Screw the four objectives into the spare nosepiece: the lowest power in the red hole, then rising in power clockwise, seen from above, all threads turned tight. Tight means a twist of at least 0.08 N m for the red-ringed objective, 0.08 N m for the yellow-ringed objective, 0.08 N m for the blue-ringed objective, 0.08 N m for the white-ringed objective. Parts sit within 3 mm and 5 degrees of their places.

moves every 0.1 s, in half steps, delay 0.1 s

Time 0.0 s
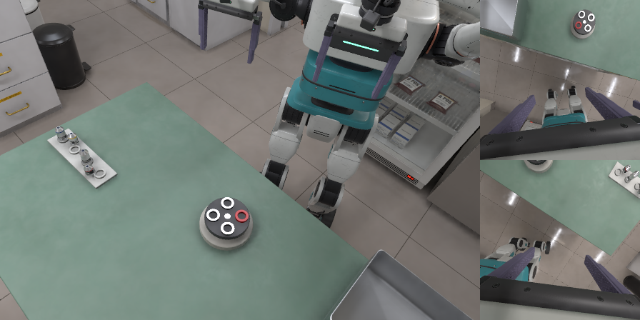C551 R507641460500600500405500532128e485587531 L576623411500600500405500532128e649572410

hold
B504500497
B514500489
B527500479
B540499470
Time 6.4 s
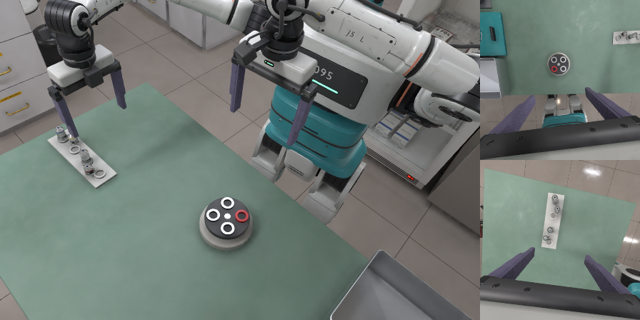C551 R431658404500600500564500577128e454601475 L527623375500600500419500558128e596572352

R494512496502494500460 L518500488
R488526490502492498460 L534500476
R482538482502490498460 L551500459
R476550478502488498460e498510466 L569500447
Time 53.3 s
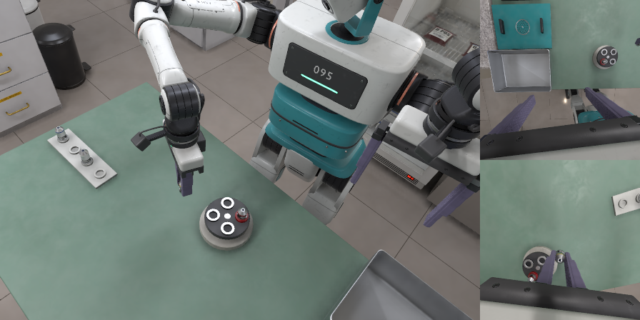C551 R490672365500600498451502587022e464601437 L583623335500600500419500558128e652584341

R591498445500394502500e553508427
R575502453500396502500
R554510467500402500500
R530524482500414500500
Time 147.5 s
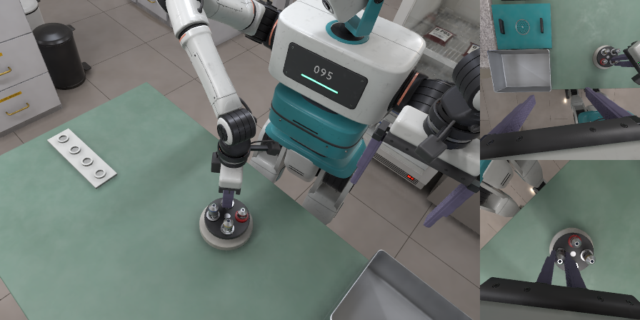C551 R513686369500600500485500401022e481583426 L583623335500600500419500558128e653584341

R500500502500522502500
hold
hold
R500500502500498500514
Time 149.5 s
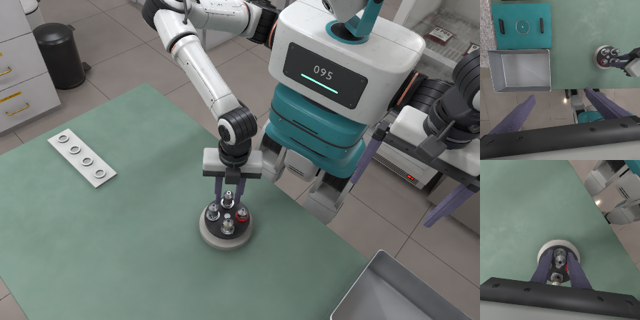C551 R513686369499600500599501513036e473594427 L583623335500600500419500558128e653584341

R500500500500392500500
R500502500500392500500e492516500
R500502500500392500500
R500500500502392500500
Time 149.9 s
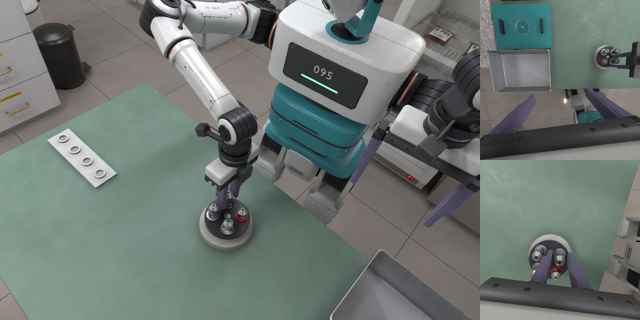C551 R513686369499600499557501582036e471598427 L583623335500600500419500558128e653584341

R500500500502392500500
R500500500500392500500e496512500
R500500500500392500500
R500498500500392500500
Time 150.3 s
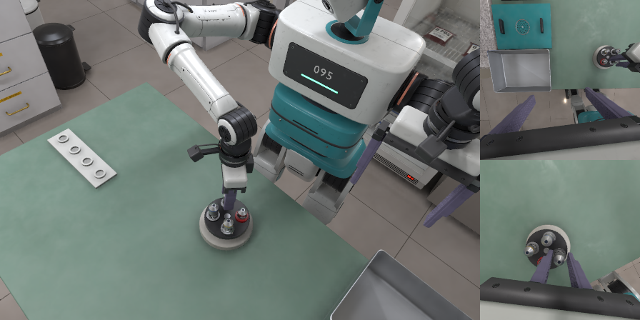C551 R513686369500600500477500597036e469602427 L583623335500600500419500558128e653584341

R500500500500392500500
R500500500500392500500e498508500
R500502500502392500500
R500500500502400500500
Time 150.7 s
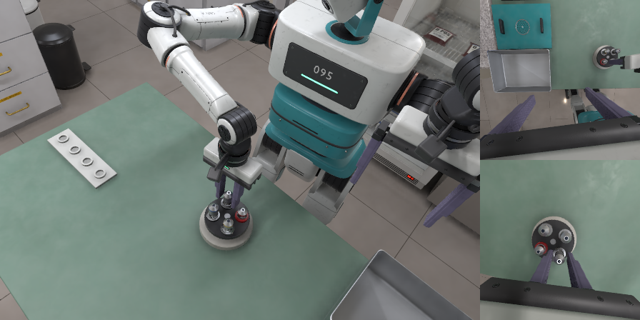C551 R513686369500600500412500548036e468605428 L583623335500600500419500558128e653584341

R500500500500438500500
hold
hold
R500500500500500500500
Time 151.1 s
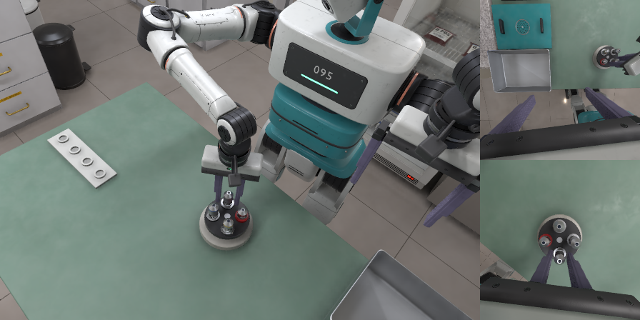C551 R513686369500600500401500513036e468607427 L583623335500600500419500558128e653584341

hold
hold
R500500500500500500464
hold
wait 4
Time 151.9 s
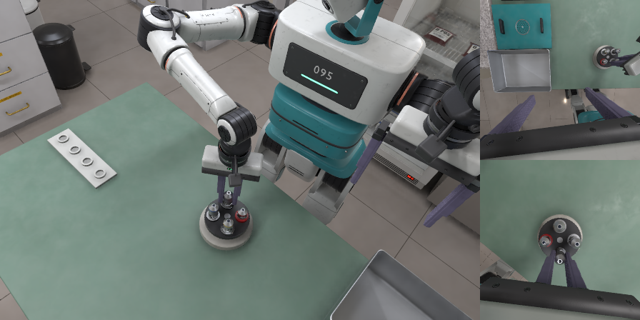C551 R514686369500600500401500512023e468607427 L583623335500600500419500558128e653584341

R498500500500508502500
R498500500500548502500
R498500500500588500500
R498500500500604500500e506484498
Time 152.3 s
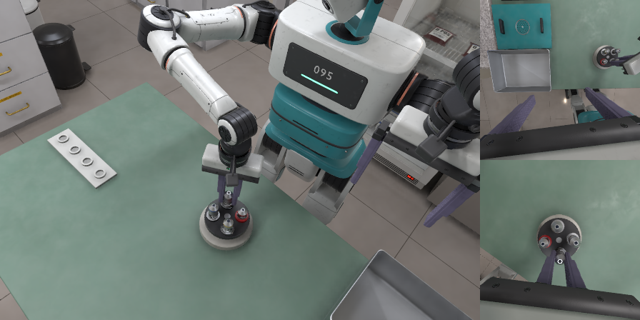C551 R514686369500600500404500528022e468607427 L583623335500600500419500558128e653584341

R498500500500608500500
R498500500500610500500
R498500500500610500500
R498500502500608500500e506482500
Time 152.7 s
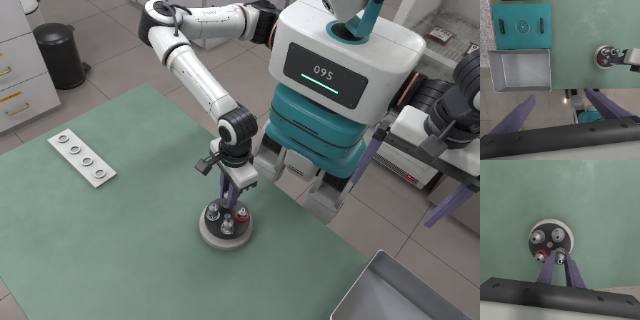C551 R514686369500600500455500589022e469604427 L583623335500600500419500558128e653584341

R496500502500608500500
R496500502500610500500
R496500502500610500500e508478500
R496500504500608500500
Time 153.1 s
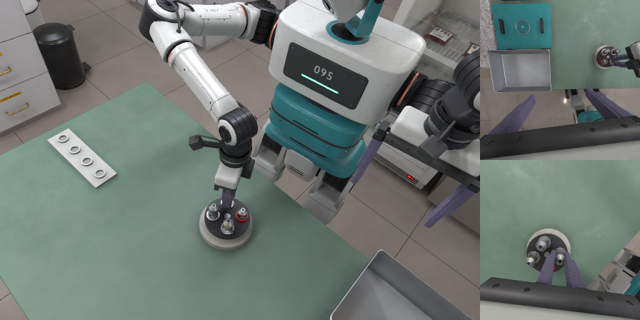C551 R514686368500600500545500589022e471599427 L583623335500600500419500558128e653584341

R498500504500608500500
R498500504500610500500
R498500504500610500500
R498500504500608500500e514474500
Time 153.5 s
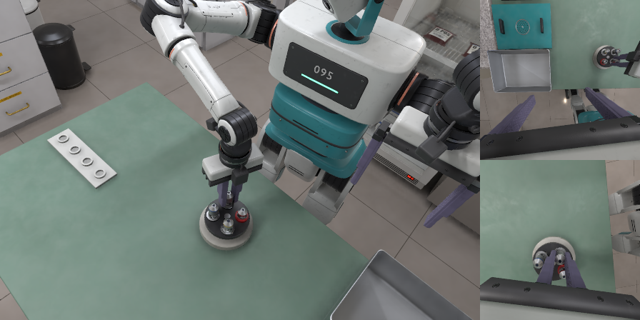C551 R514686368500600500593500536022e472596427 L583623335500600500419500558128e653584341

R498500504500608500500
R498500504500610500500
R500500504500610500500
R500500504500608500500
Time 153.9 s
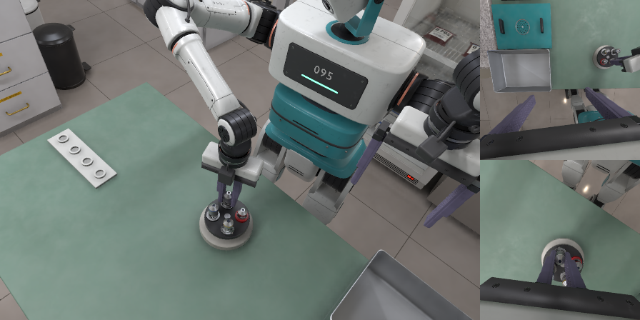C551 R514686368500600500589500455022e474591427 L583623335500600500419500558128e653584341

R500500504500608500500e520470500
R500500504500608500500
R500500504500608500500
R502500504500608500500
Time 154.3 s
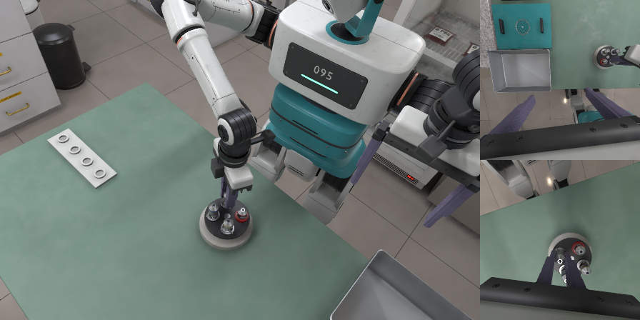C551 R513686368500600500517500401022e480584426 L583623335500600500419500558128e652584341

R502500502500602500500
R502500502500564500500
hold
hold
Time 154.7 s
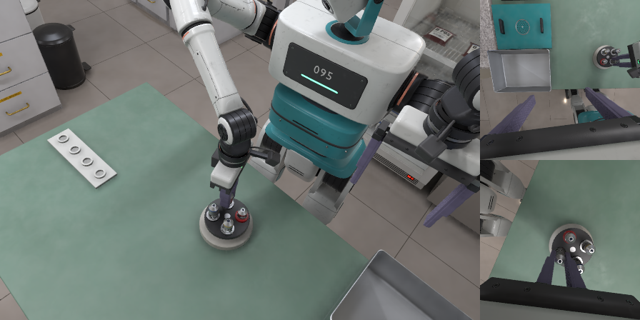C551 R513686369500600500459500409022e483581426 L583623335500600500419500558128e652584341

hold
R500500502500500500514
hold
hold
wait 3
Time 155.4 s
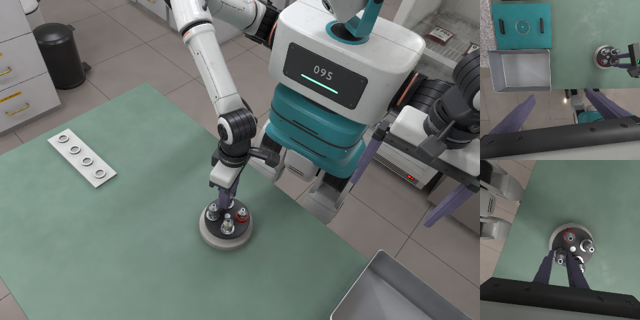C551 R513686369500600500458500409036e483581426 L583623335500600500419500558128e653584341

R500500498500474500500
R500500500500430500500
R500500500500402500500
R500500500500394500500
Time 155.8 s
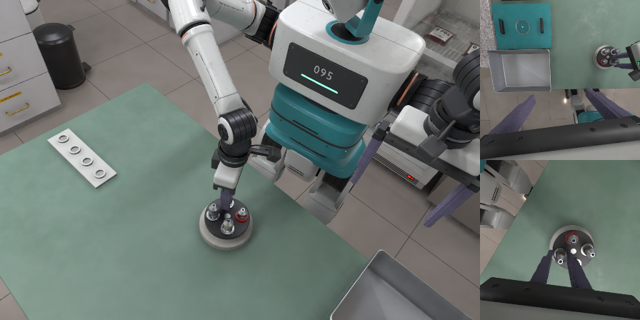C551 R513686369500600500482500402036e481583426 L583623335500600500419500558128e653584341

R500500500500392500500
R500500500500392500500e486520500
R500500500500392500500
R500500500500392500500
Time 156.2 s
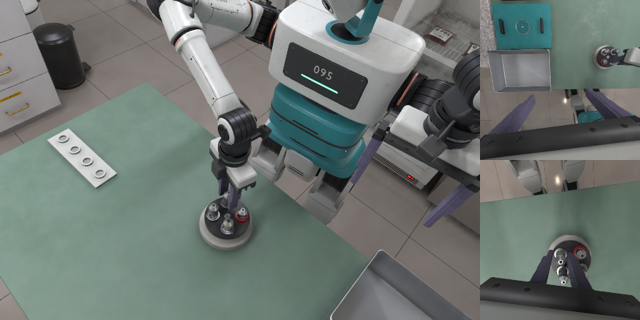C551 R513686369500600500561500421036e476589427 L583623335500600500419500558128e653584341

R500500500500392500500
R500500500500392500500
R500500500500392500500
R500500500500392500500e492516500
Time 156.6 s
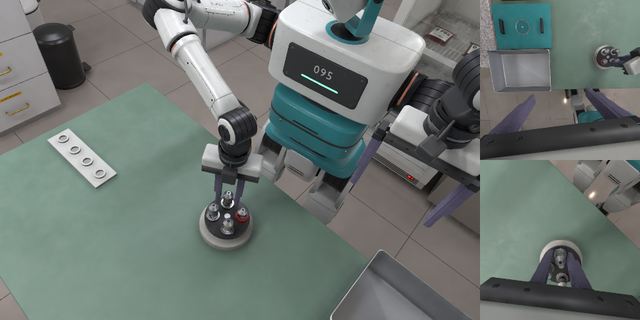C551 R514686369500600500600500492036e473594427 L583623335500600500419500558128e653584341

R500500500500392500500
R500500500500392500500
R500502500502392500500
R500500500500392500500e496514498
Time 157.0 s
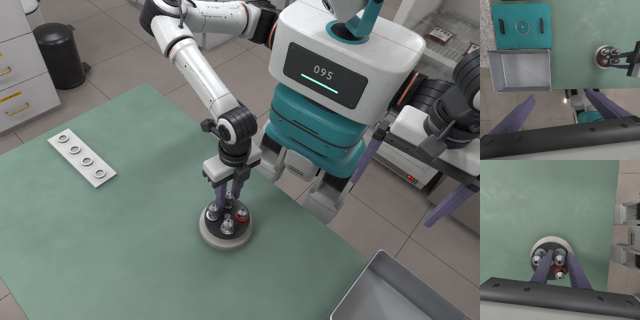C551 R513686369500600500573500569036e471598427 L583623335500600500419500558128e653584341

R500500500500392500500
R500500500500392500500
R500502500502392500500
R500500498500392500500
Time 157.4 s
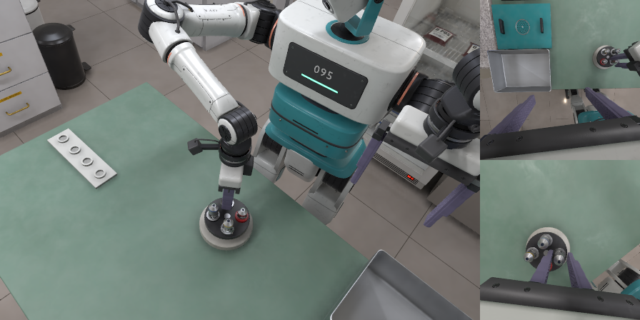C551 R513686369500600500498500600036e469602427 L583623335500600500419500558128e653584341

R500500500500392500500e498508500
R502500500500392500500
R502500500500392500500
R500500500500392500500
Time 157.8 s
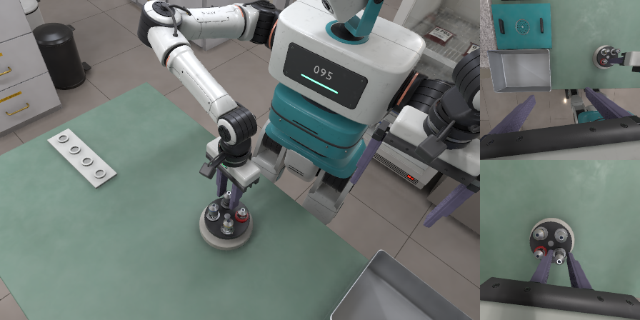C551 R514686369500600500418500557036e468606427 L583623335500600500419500558128e653584341

R498500500500418500500
R500500500500462502500
R500500500
hold
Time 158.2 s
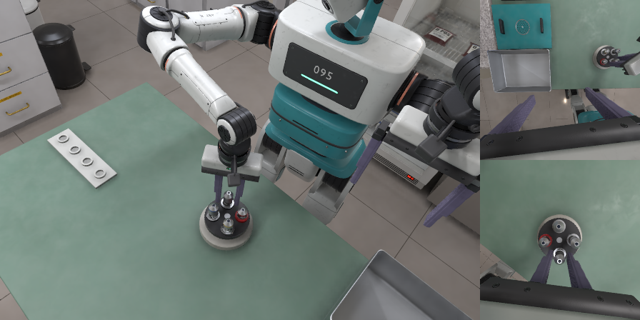C551 R514686369500600500401500513036e468608427 L583623335500600500419500558128e653584341

hold
R500500500500500500464
hold
hold
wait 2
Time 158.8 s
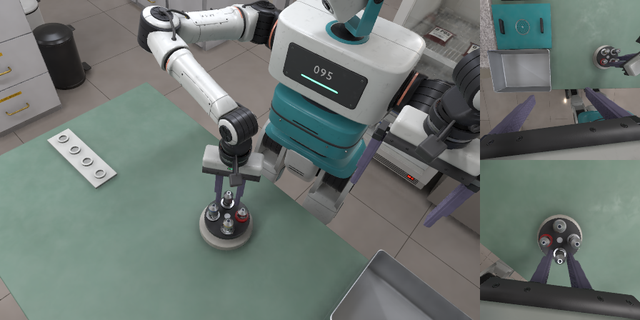C551 R514686369499600500401499512033e468608427 L583623335500600500419500558128e653584341

hold
R498500500500526500500e502492500
R498500500500570500500
R498500500500598500500
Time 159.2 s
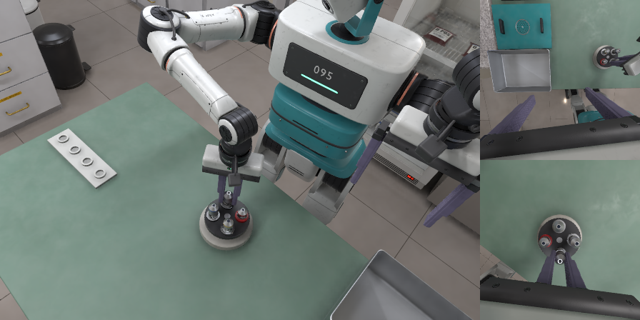C551 R514686369500600500404500528022e468606427 L583623335500600500419500558128e653584341

R498500500500608500500e504484500
R498500500500610500500
R498500500500610500500
R498500502500608500500
